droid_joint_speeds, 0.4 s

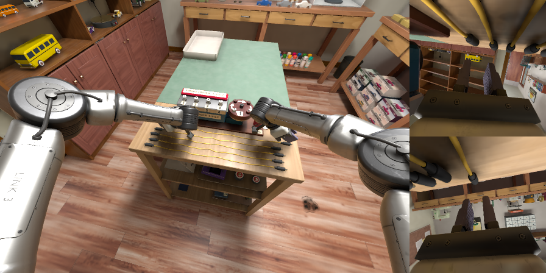R joints 101 11 -129 63 82 -101 -43, 651 -244 61, 0 -79 -61, 100 0 0, 21. L joints 105 22 -131 88 61 -94 -46, 633 279 60, 35 77 -53, -91 41 0, 27. Torso joints 270. Camera 233 15 531, 59 12 -80, 20 -98 0

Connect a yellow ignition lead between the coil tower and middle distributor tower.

[-0.08, -0.02, -0.01, -0.04, -0.02, 0.04, 0.03, 0.78, -0.15, 0.00, 0.11, -0.15, -0.12, -0.01, -0.08, 0.71, 0.001]
